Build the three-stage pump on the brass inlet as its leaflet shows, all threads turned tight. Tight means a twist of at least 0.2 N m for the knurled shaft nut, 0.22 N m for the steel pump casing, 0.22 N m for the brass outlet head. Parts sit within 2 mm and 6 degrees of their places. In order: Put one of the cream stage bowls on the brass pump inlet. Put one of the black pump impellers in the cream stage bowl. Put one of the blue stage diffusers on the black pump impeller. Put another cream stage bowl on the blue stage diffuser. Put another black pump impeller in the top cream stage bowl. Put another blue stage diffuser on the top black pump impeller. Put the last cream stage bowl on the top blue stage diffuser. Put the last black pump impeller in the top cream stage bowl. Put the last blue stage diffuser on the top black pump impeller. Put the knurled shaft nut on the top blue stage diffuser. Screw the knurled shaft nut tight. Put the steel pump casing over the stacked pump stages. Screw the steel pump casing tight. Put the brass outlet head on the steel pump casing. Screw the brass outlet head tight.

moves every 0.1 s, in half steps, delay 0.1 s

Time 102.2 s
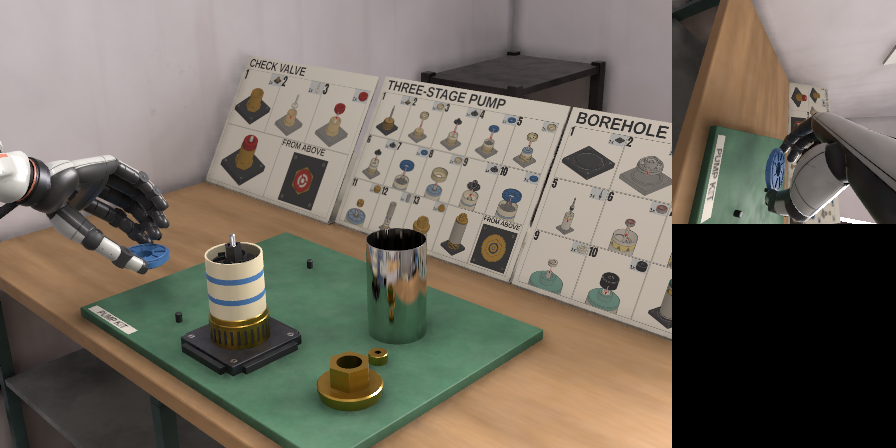C521 R422619541569572509495493600066t521523677i530615678m506606677r482606673l461609655e394503426

R578436435498520499500t501513498i500488499
R583442433498522499500t501515498i500486499
R584444429498524499500t501516498i500485499m500499500
R584444429499522497500t501517498
R584448429499522497500i499484498r500499500l500499500
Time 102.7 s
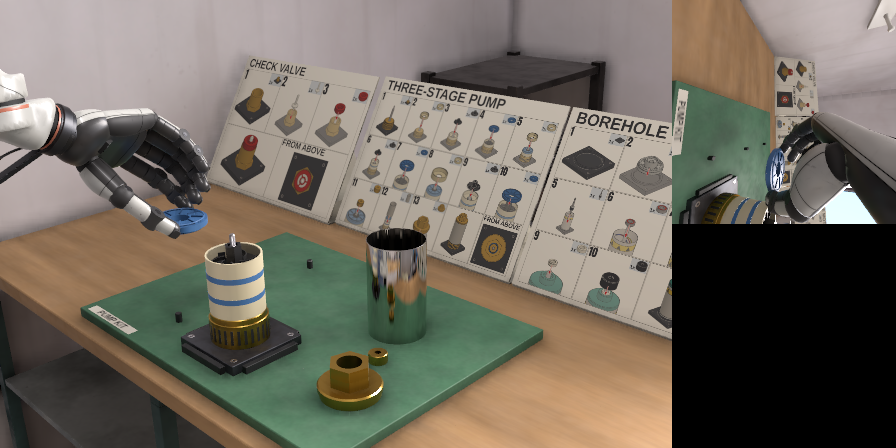C521 R443600525569572498511493599067t520523676i531615678m506607677r482606673l461609655e397498405

R586454430498522499500m500499500
R568480444498518499500t502515498i499486498
R538518467499512497500t502514498i499486499
R516532485i499487499m500501500
R506518496t502513499
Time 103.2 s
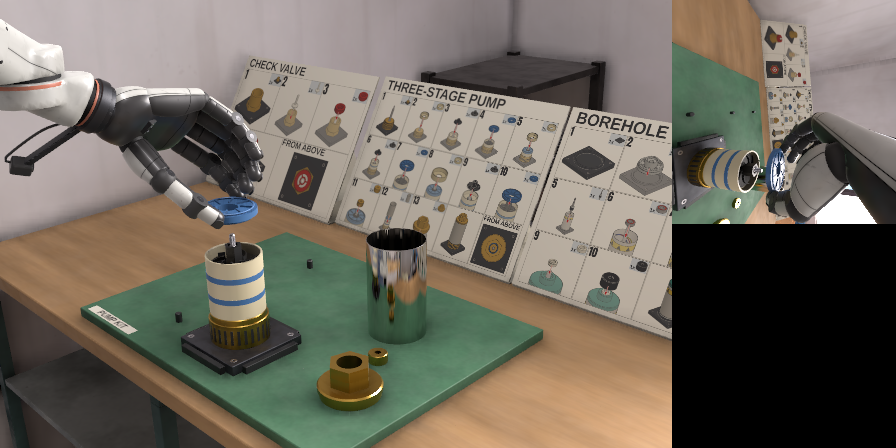C521 R461593509568572487527493596066t520523676i531615678m506606677r482605673l461608655e397497394

R501502498t502512499
Ri499485499
hold
R501506498
R498516495501500498500
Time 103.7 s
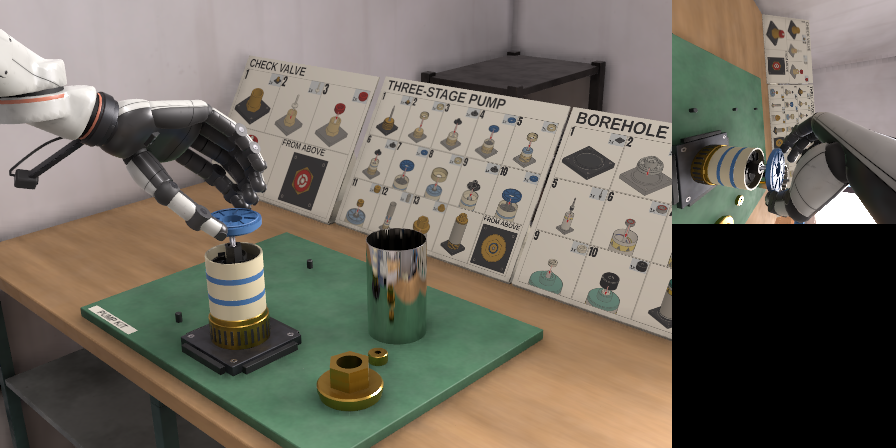C521 R461596509569571486527493596066t520523677i530614678m506607677r482605673l461608655e397497396

R498528495
R500536496
R501532498
R501520498
R499512497
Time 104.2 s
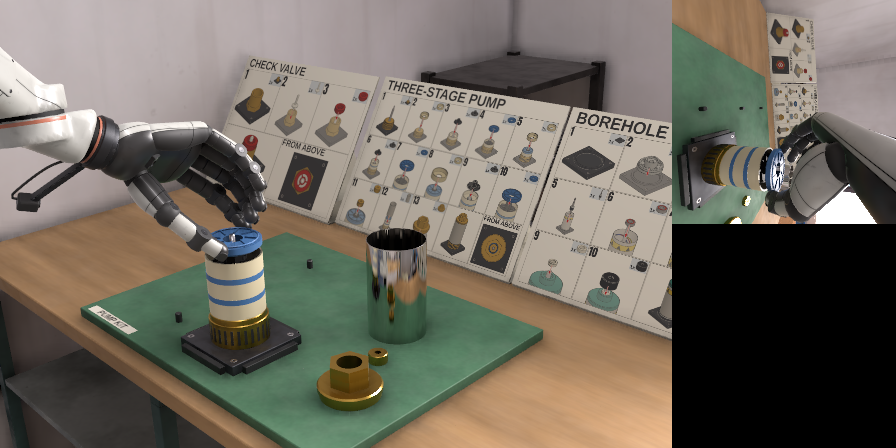C521 R461603508569571486527492596067t520523677i530614679m506607677r482605673l461608655e398498400

R499510497
R501508498
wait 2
Ri499487499
Rt502508500i500493501m500502501r500498499
Rt502497502i501506502m501513502r501481491l501492499
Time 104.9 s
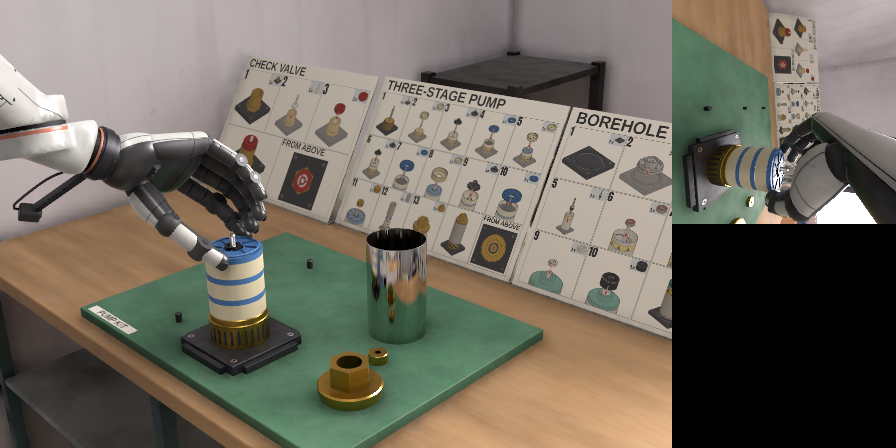C521 R461606508569571486527492596067t520523677i530614679m506607677r482605673l461608655e398498402

Rt501479502i502523501m502527502r502458466l506466486
Rt500466499i503527499m503528502r503457439l510448456
R501500498t501474498m502525500r502477437l506463441
Rt500483496i501512497m501517498r501495461l502486454
Rl500500476
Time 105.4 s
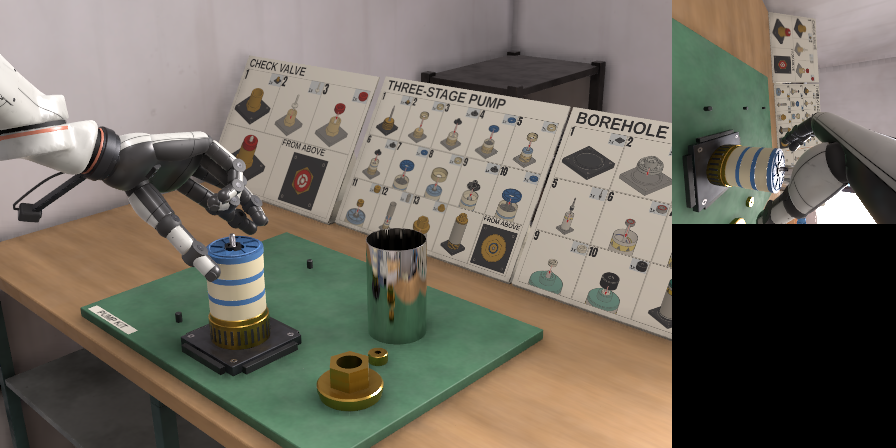C521 R461606508569571486527492596128t521492677i533642679m508640680r485556609l470555610e398498402

hold
Rt500498500r500501498l501500495
hold
hold
hold
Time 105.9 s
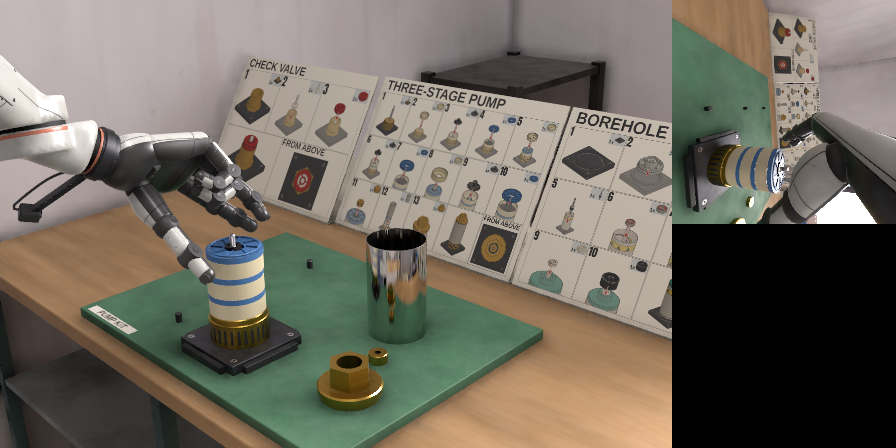C521 R461606508569571486527492596136t521484675i533647678m509650678r486557594l470555585e398498402

hold
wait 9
R505472498502504501500t500506501i501499500m500498500
R515446495505510504500t500511501i500494500m500493500
R538444489514526514500t500515501i500490500m500488500
R564458483522540521500t500513500i500492499m500487500
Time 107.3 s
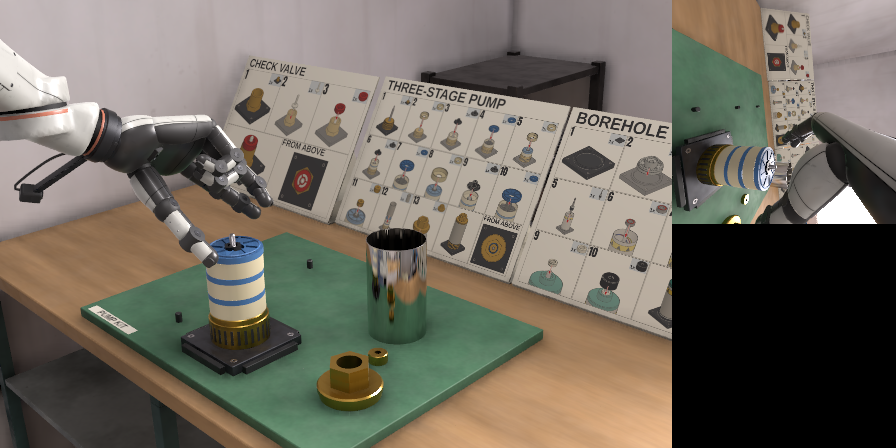C521 R463599508567573484533490594128t521493676i533641679m509645678r486557594l470555585e397497399

R578478480525548524500t500513500i500490499m500488500
R581492479527552525500t500513500i500489500m500488500
R581498479528552523500t500515500i500488500m500488500
R581498479526552522500t500513500i500487500m500488500
R579500476526552522500t500510500i500488500m500488500
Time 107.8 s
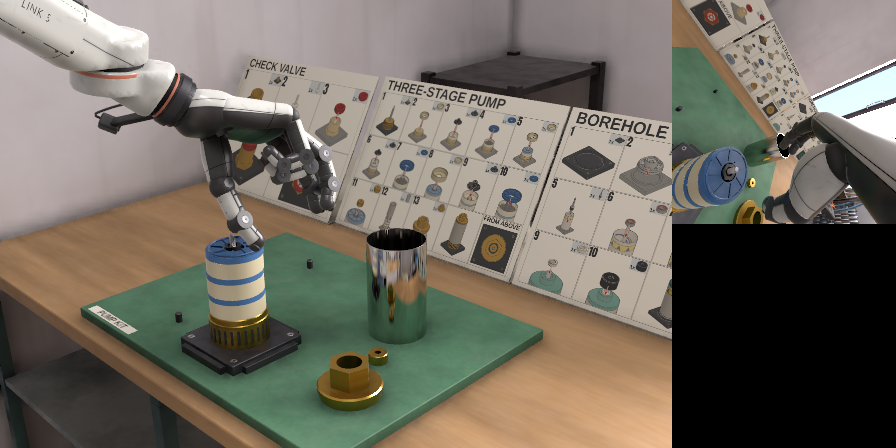C521 R483596503537591480575484564086t521516677i533623678m509624678r486557594l470555585e400498403

R580502474528552523500t500509500i500488500m500488500
R581510473528552521500t500508500i500488500m500488500
R581524473526552521500t500508500i500488500m500488500
R571556475523548519500t500508500i500488500m500488500
R559584479520540516500t500509500i500490500m500488500
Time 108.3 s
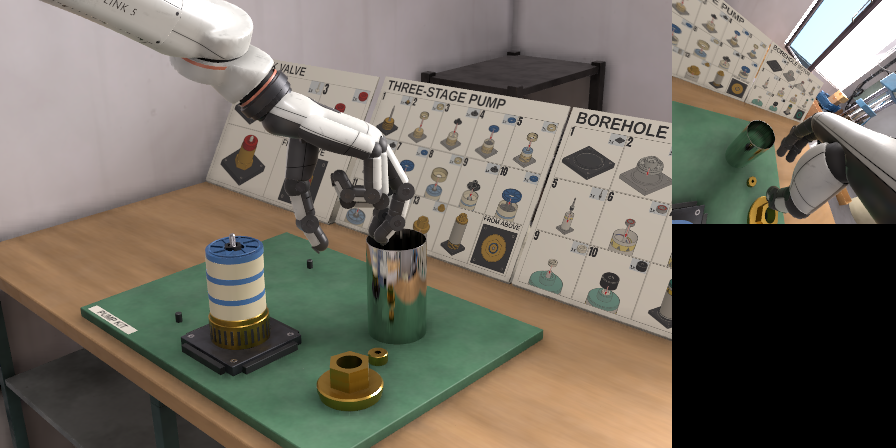C521 R503601497507600493598494517052t521530677i533602678m508604678r486557594l470555585e408500412

R535608485512524509500t500508500i500495500m500495500
R513612494504508501500t500503500i500497500m500496500
R499598497t500499500i500499500m500499500
R496568499t500504499i500496499m500496499r500500499l500501498
R497534497t500502500i501500500m501500500r500500501l500501500
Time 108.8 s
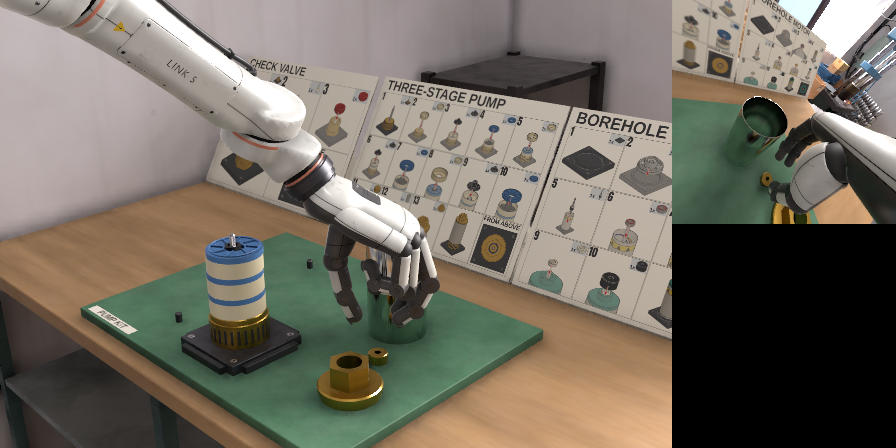C521 R509629495499600500600501502035t521538676i533594678m508594678r486557593l470555585e421506424

Rt500505499i500498499m500498499r500500499l501500499
R498500499t500499501i500501501m500501501r500500501l501500501
Rt500499500
R498504499
R497518497
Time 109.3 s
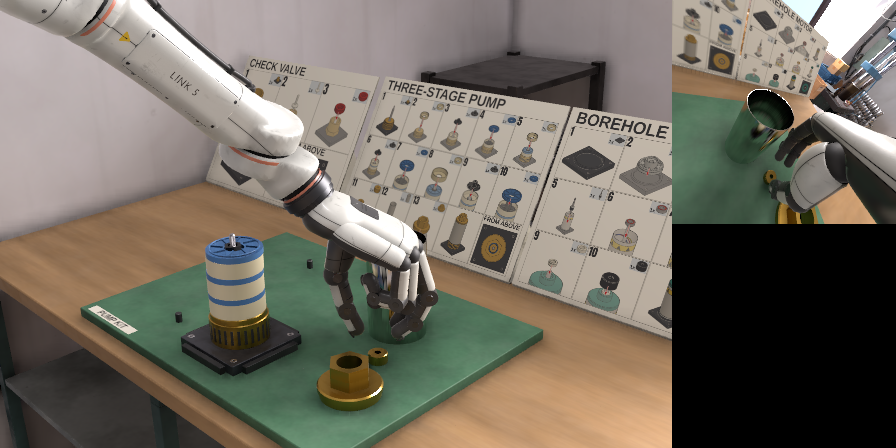C521 R509630495500600500600500502033t521539676i534594678m509594678r486557594l470556585e422506425

R497534497
R499536497
R499530497501500498500
R499522497
R498514499
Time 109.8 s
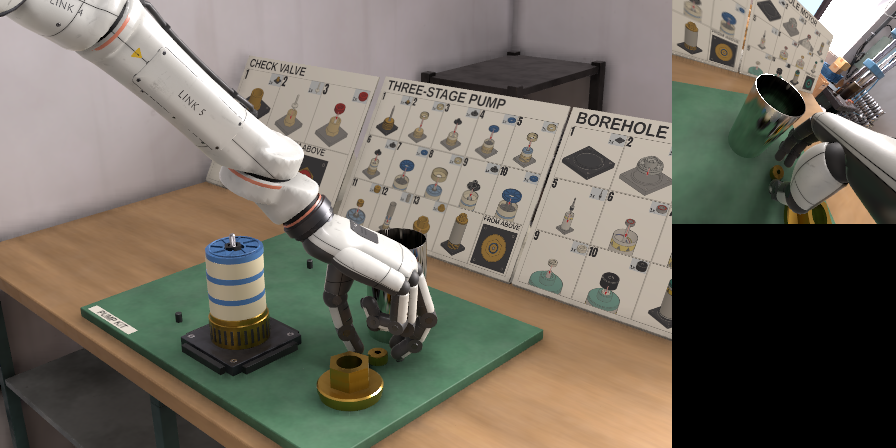C521 R509639495500600500600500502033t521539676i534594678m509594678r486557594l470556585e424508428

R498506499
hold
hold
Rt500504501i500494500m500494500
Rt500510501m500488500
Rt500511500i500493499m500494499
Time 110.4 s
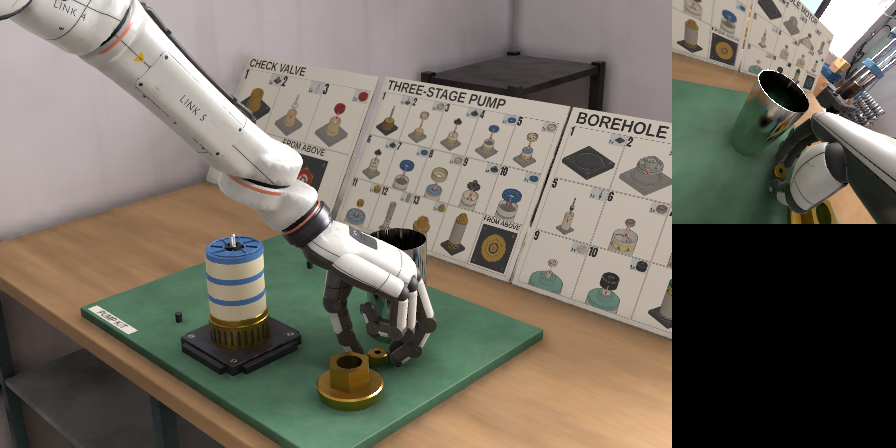C521 R509640495501600500600499502032t521539677i533593679m509593678r486557594l470556585e425509429

Rt500508499i500493499m500498499
Rt500507498i500497499m500497499r500500499l500500499
Rt501512497i499496499m500494499r500500497l500500497
Rt502518495i499494498m500492498r500500496l501500496
Rt502519494i499493498m500493497r500500496l501501496
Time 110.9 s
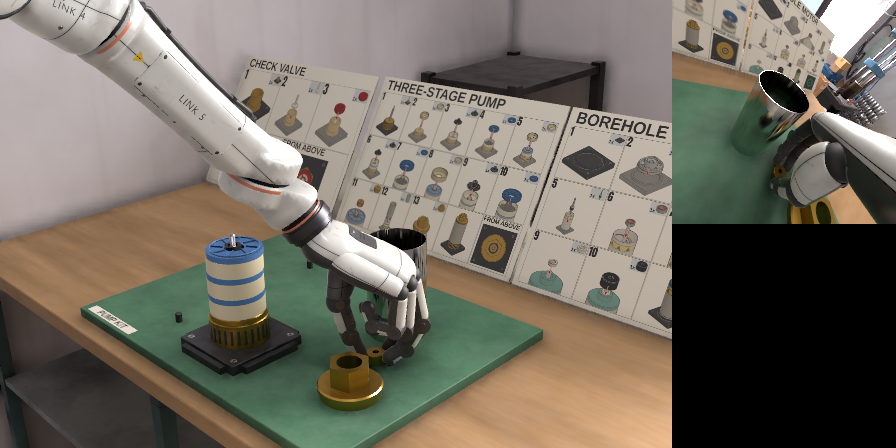C521 R508640495500600500600500503018t521545677i534585678m509584678r486557593l470556584e425509429

Rt502519494i499492498m500492497r500500496l501501496
Rr500500496l501501496
Rr500501496
Rr500501496l500501497
hold
